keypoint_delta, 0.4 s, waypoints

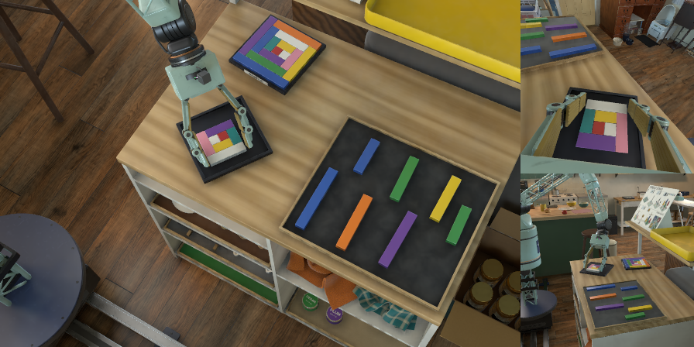R -202 1475 813, 29 73 -62, -91 0 -42, 106. Base. Camera 2293, -7 89 45, 100 8 0

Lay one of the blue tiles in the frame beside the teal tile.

R510476499501499503503499499 B500500500
